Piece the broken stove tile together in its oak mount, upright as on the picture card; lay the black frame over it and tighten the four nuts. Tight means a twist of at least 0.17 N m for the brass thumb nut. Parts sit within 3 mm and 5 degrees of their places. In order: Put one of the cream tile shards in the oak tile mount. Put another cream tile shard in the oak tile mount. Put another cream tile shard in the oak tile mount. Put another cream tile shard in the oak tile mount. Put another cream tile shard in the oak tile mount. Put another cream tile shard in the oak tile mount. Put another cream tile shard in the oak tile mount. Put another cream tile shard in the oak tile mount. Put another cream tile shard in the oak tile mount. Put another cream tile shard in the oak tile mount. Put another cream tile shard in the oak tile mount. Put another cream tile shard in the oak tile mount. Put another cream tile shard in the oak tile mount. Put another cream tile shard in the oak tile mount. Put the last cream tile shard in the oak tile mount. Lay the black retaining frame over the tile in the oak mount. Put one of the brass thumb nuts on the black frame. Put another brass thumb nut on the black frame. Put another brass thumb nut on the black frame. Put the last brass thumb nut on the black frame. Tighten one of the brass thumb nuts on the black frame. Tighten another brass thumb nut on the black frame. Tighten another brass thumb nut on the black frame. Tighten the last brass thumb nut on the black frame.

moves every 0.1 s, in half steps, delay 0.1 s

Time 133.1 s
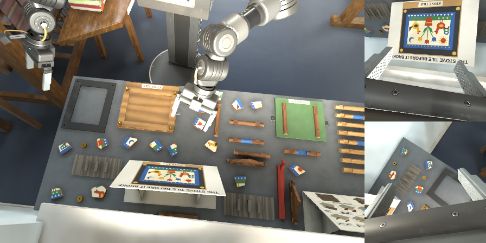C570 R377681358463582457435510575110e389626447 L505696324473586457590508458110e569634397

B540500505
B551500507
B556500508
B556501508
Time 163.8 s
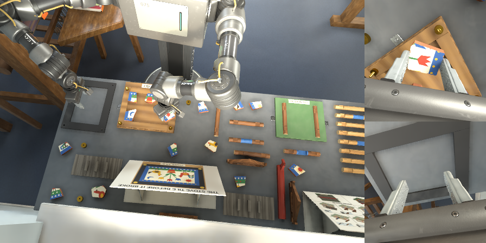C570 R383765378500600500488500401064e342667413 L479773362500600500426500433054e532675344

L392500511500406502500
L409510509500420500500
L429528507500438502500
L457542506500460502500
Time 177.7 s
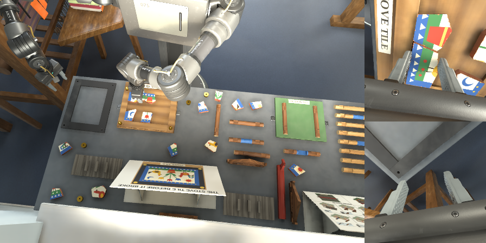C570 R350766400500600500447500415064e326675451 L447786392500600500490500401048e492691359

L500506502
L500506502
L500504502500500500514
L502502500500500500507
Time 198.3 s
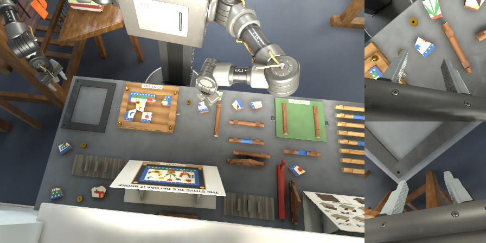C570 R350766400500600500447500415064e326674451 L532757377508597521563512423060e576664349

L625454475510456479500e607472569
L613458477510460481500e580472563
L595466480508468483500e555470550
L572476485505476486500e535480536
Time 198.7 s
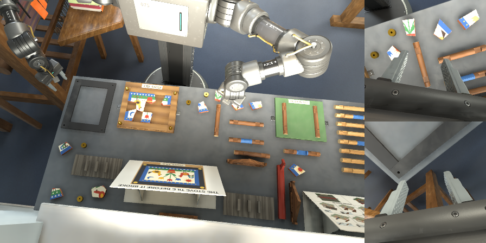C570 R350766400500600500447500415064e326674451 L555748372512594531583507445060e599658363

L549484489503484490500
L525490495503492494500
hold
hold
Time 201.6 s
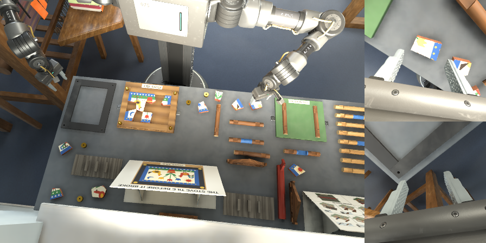C570 R350766400500600500447500415064e326674451 L597780384500600500406500466073e639689420

L500540500
L500546500
L500542500
L502530502
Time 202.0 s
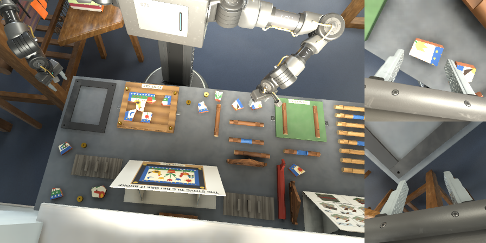C570 R350766400500600500447500415064e326674451 L597787384500600500406500465073e639689417

L502514500
hold
hold
L498500500500500500478
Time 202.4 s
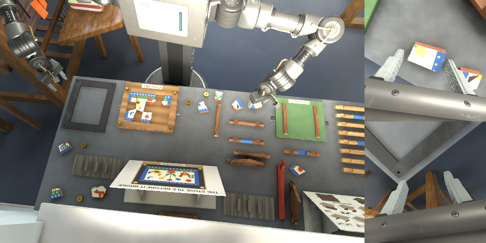C570 R350766400500600500447500415064e326674451 L597791384500600500406500465073e638690415

hold
hold
hold
hold
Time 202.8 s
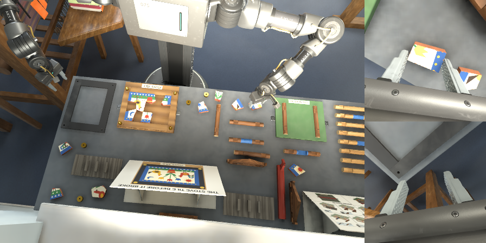C570 R350766400500600500447500415064e326674451 L597791384500600500406500466060e638690415

hold
L500478500
L496452500
L481420492500496502500
L457406484503492506500
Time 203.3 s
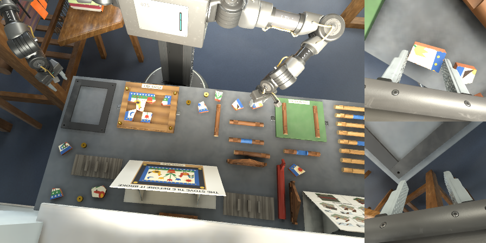C570 R350766400500600500447500415064e326674451 L596785384500600500406500465060e639689417

L419432467507484509500
L384472454511478511500
L362498450511474509500
L356502453512474505500e417488331
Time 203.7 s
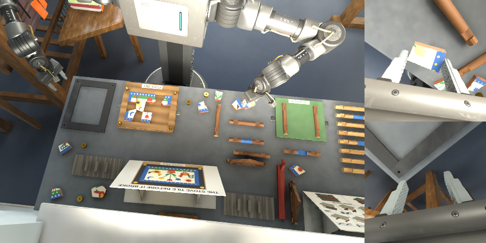C570 R350766400500600500447500415064e326674451 L579774377493600504411496454060e635687405

L353500463508476501500e395486330
L356498469506476497500e378490343
L356498477502476496500e366494359
L353498481500476496500e348490374
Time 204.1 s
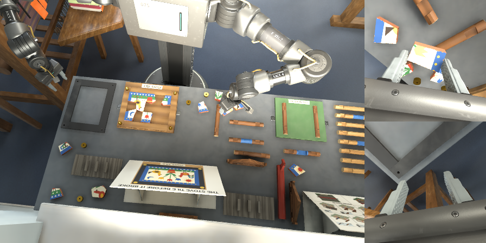C570 R350766400500600500447500415064e326674451 L550774370493599508420499440060e615686372

L353496487498474496500e330478390
L354498489498472496500e328474410
L354498491498472496500
L354498495498472496500
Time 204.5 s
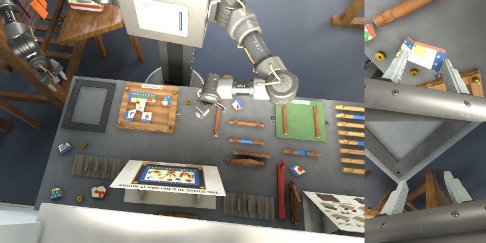C570 R350766400500600500447500415064e326674451 L521774367495600506432502426060e583682349

L354498495498470496500
L354498497496468496500
L354498497496466496500e344500496
L351498501496466498500e344482510
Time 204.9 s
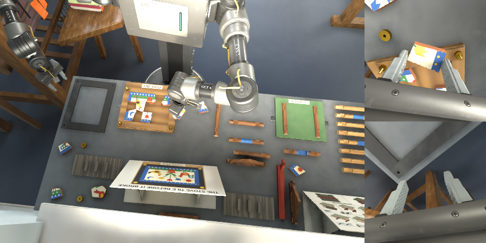C570 R350766400500600500447500415064e326674451 L492774366498600504449503414060e549682342

L353498499496464498500e347474524
L355496499496464498500e360484532
L359496500496464498500e374502537
L367500500496466500500e383510544
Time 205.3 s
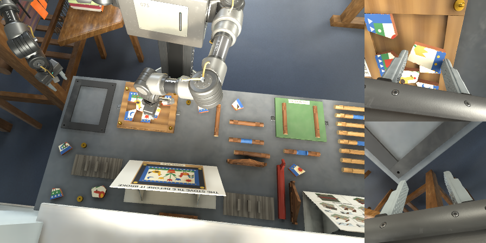C570 R350766400500600500447500415064e326675451 L463773366500600502472502404060e519679346

L396516499496474500500e405518540
L426532500498482500500
L462542498498490502500
L488542497
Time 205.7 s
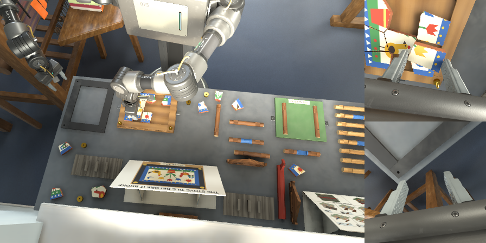C570 R350766400500600499447500415064e326674451 L443777367501600501488501401060e499682355

L502526496
hold
L502500500
hold
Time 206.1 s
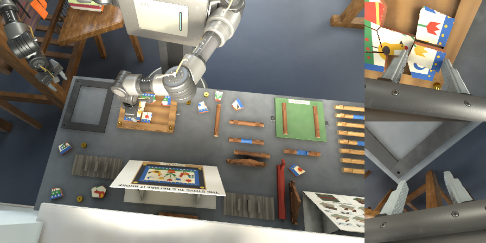C570 R350766400500600500447500415064e326674451 L443782366500600500489500401060e497687356

hold
L502502498
L502504498
L500506498500498500500
L500508500
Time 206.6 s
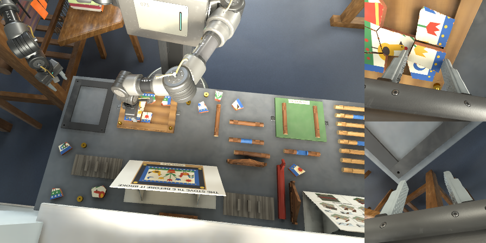C570 R350766400500600500447500415064e326674451 L443782366500600500489500401060e497687356

L500510500
L502510502
L502510500
L500510500
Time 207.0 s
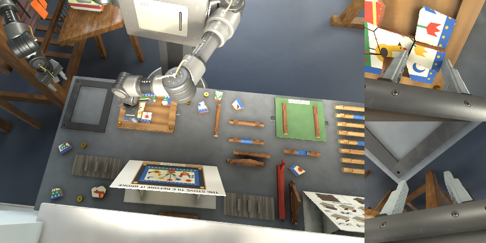C570 R350766400500600500447500415064e326674451 L443784366500600500490500400060e497689356

L500508500
L500500500
hold
hold
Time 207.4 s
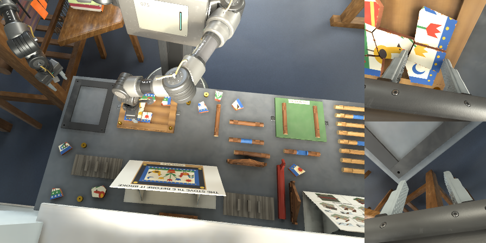C570 R350766400500600499447500415064e326674451 L443785366500600499490499400060e497689356

hold
hold
hold
L500488500
L502478500
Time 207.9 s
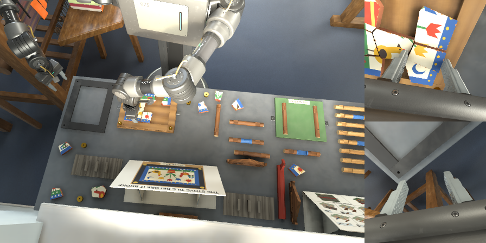C570 R350766400500600500447500415064e326674451 L443785366500600500490500401060e497689356

L502480500
hold
L500498500
hold
hold
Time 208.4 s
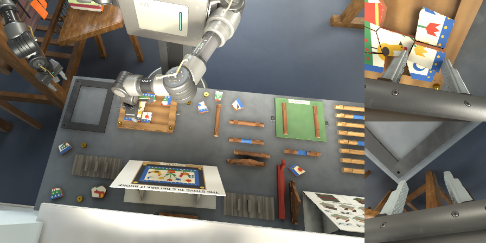C570 R350766400500600500447500415064e326674451 L443782366500600500490500401060e497687355

hold
L500500500
L498504500
L498506500
L500510502
L502510502
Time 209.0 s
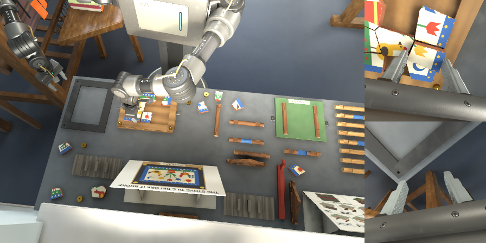C570 R350766400500600500447500415064e326674451 L443783366500600500490500400060e497688356

L502510502
L500510500
L500510500
hold
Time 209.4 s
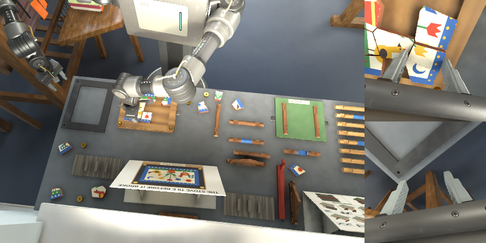C570 R350766400500600500447500415064e326674451 L443785366500600500490500401060e497689356

L502502500500502500514
L502500498500500500507
L502498498500500500500
L500498500
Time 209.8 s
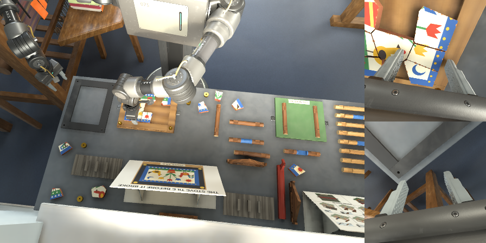C570 R350766400500600500447500415064e326674451 L443786366500600500490500401069e497690356

hold
hold
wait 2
R512492483 L502478500
R528484465 L500458500
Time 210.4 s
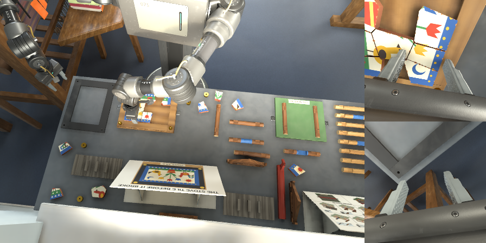C570 R350766400500600500447500415064e326674451 L443786366500600500490500401067e497690356

R549472435 L500448498
R567462412 L502456498
R577456395 L502472498
R582454392e558454383
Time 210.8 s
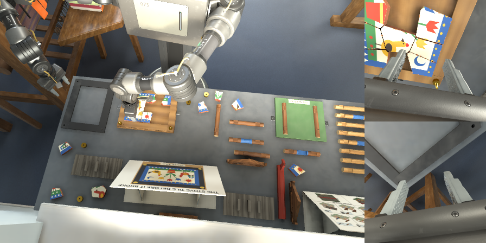C570 R358761389500600500447500415064e330669438 L443777366500600500489500401067e498684355

R574458403e561458398
R563464418
R544474440
R530484459 L500500502
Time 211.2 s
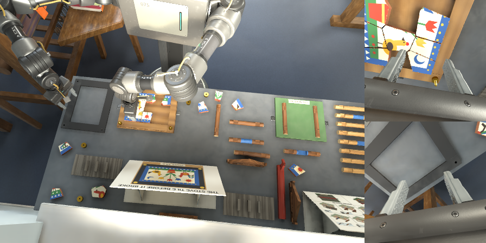C570 R373753369500600500447500415064e341661417 L443776366500600500490500401067e498683355

R516492480
hold
R500498500
hold
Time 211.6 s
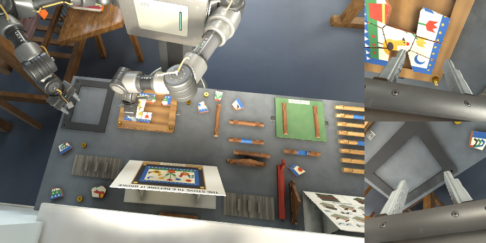C570 R377751364500600500447500415064e345660412 L443776366500600500490500401067e498683355

hold
B498500496
B493500485
B486500468
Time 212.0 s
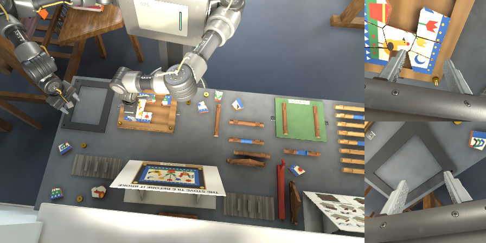C570 R376751364500600500446500416064e345660412 L443776366500600500489500401067e498683355

R497498508 L497498506 B480501452
B474501439
R497498508 L497498506 B471502433
B470502430
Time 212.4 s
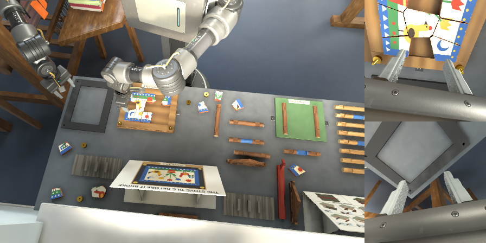C570 R366751387500600500436500423064e341660439 L432776381500600500477500403067e485683363

B471502433
B473502441
B478501451
B485501466
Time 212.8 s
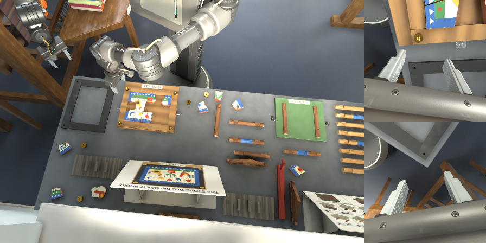C570 R356750425500600499422500437064e342660481 L420776406500600500458500409067e468683377

R501502494 B492500482
L501502492 B501500495
R501502492 B514500501
B528500502
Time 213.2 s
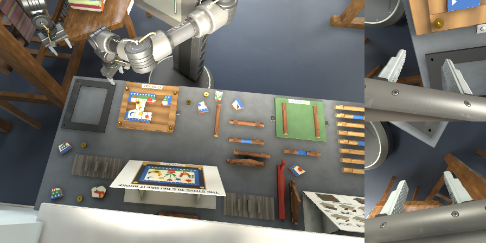C570 R355750438500600499418499443064e344660494 L417776414500600500452500412067e463683382

B541500501
B551500501
B557500500
B561500501
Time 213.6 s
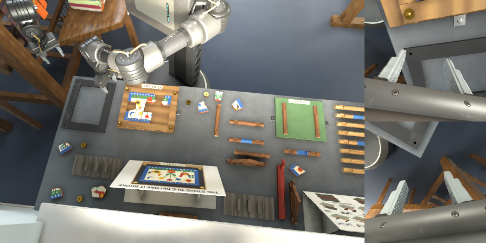C570 R345751424500600499418499443064e335660480 L408776400500600500452500412067e454683368

B561500501
B559500501
B552500500
B542500500
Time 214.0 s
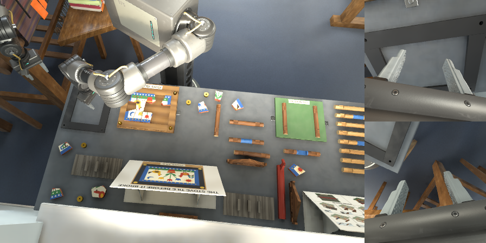C570 R330751402500600500418500442064e320660458 L393776378500600500452500412067e439683347

B531500500
B517500500
B505500503
B500500511
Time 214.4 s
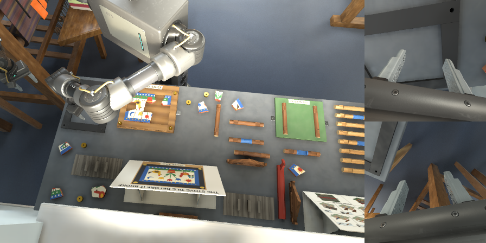C570 R322751390500600500418500442064e312660447 L384776367500600501452501412067e431683336

R504496502 B499500522
L502500496 B499500533
R501502492 B500500544
B500500554
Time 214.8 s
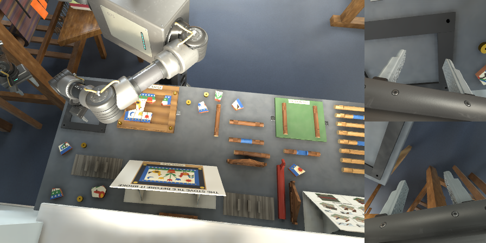C570 R326751383500600499422500438064e312660438 L389776363500600500457500410067e438683334

B500500562
R504498500 B500500569
L502500500 B500500574
B500500577
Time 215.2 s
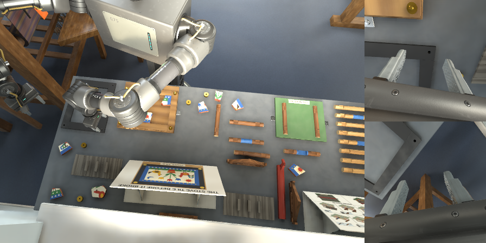C570 R340751359500600499434500425064e316660410 L405776351500600500474500403067e458683331

B500500578
R502498500 B500500578
L502498502 B500500576
R500498500 B500500573
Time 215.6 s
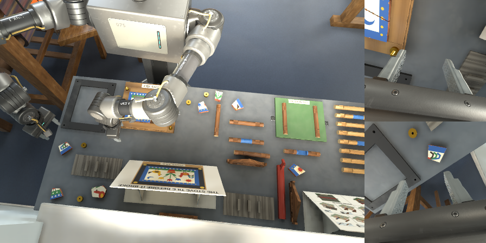C570 R363751332500600500454500411064e328660377 L429776339500600500498500400067e485683333

B500500567
B500500559
B500500551
L498500502 B500500542
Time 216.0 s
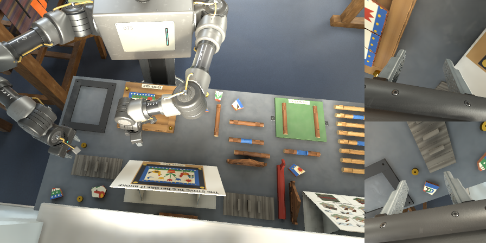C570 R388751314500600500472500404064e344660351 L451776335500600500518500402067e507683339

R498500502 B500500531
B500500519
R496500502 L496500500 B500500508
hold
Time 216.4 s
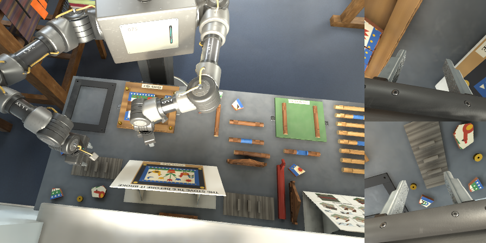C570 R402751307500600500482500402064e354660339 L462776334500600500527500404067e517683344

R496500502
hold
hold
hold
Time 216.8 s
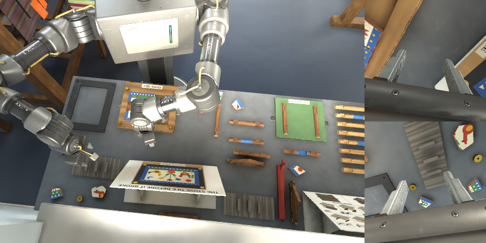C570 R401751307500600500482500402064e354660339 L462776334500600500528500404067e517683344

hold
hold
R488502495496512500500 L517498506
R473506485494526499500 L543496514e541482496
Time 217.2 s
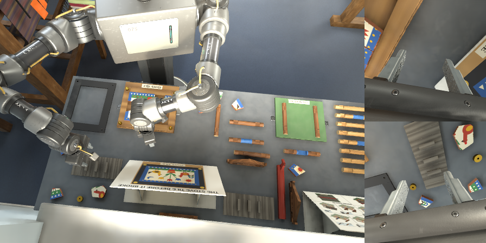C570 R401751307500600500482500402064e354660339 L462776334500600500528500404067e517683344

R449512473488548499500 L578492526e573468495
R429516463482566496500 L603488535e597464498
R416518455479580494500 L622486541
R412518453477586490500 L628486543
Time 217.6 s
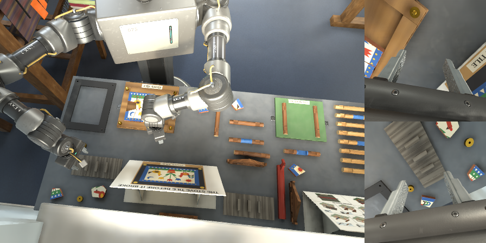C570 R392753302500600492455493411064e347663343 L475775338500600500528500404067e530679344

R410520453477588488500 L632486544
R408520452476588483500 L632486544
R407520450474586481500 L632486546e629480539
R409524448474582477500 L634486546e627480551
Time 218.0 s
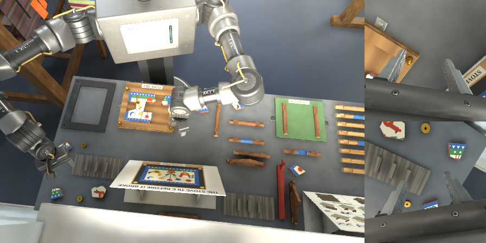C570 R374757293499597477412489454064e336670351 L501772347499600499528500404067e556676347

R425548444480568480500 L632486544e628482564
R444574442484550484500e498544496 L634486544e627488575
R469586447491526491500 L632486542e626488587
R488580457 L628488541
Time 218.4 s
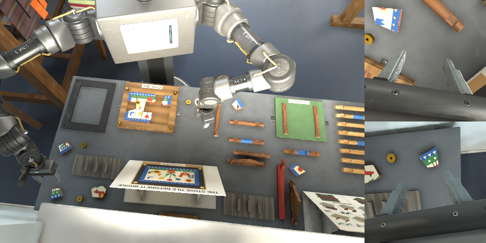C570 R359766282498593464400498501064e331678355 L527769355499600499528500404067e582672359

R501562472 L614490540
R502540480498500500500 L599488534
R503520490 L570492525
L547494517
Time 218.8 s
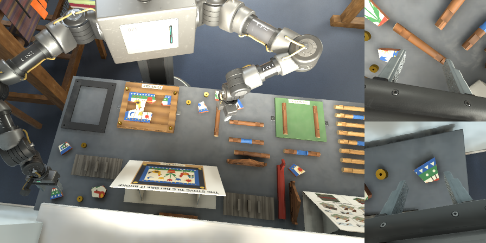C570 R357779276498593463400500506064e335684350 L551766363499600500528500404067e603672378

L523498506
hold
L502500500
hold
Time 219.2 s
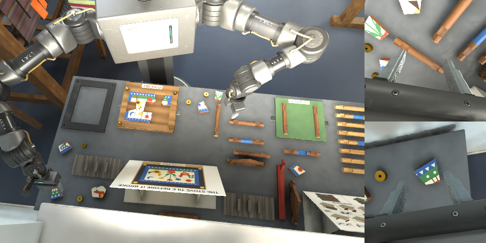C570 R357780275498593463400500506064e336685350 L557766365500600500528500404067e608672385

hold
R498512496
R499524490
R498538482
R500544478
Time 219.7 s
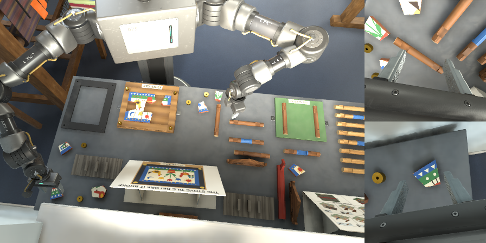C570 R357783274498593463400500506064e337686349 L557766365500600500528500404067e608672385

R500540482
R499528488
R499512494
hold
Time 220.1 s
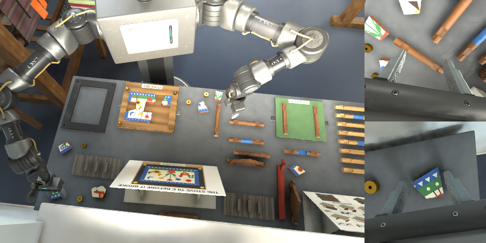C570 R357790270498593463400500506064e341691345 L557766365500600500528500404067e608672385

hold
R502500500500498500480
hold
R500500500
hold
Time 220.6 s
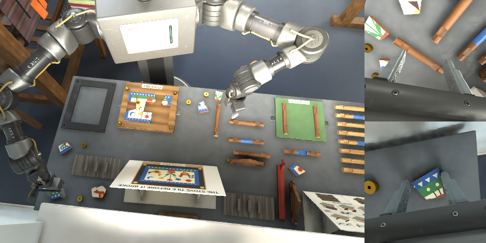C570 R357790270498593463400500505052e341692345 L557766365500600500528500404067e608672385

hold
hold
R499480508500502500490
R500458518
R502422534
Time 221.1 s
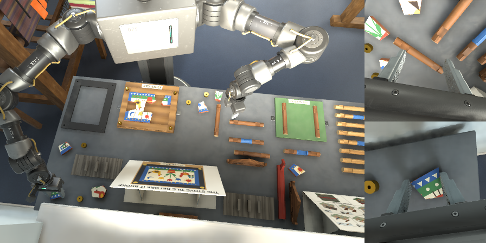C570 R357789271498593463400500505051e340691346 L557766365500600500528500404067e608672385

R505398549500498500500e455440544
R510382559502494502500
R519384568504488504500
R546410583509468509500
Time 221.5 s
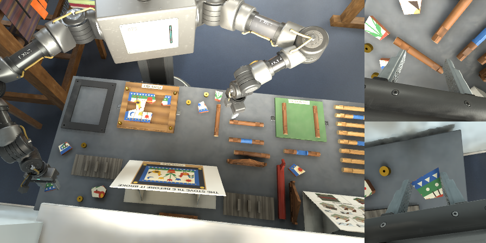C570 R358771279498593462400500504051e332680354 L557766365500600500528500404067e608672385

R573442594517448514500
R594474600520432516500
R604492601521422514500e524470478
R610502604521418512500e531476469
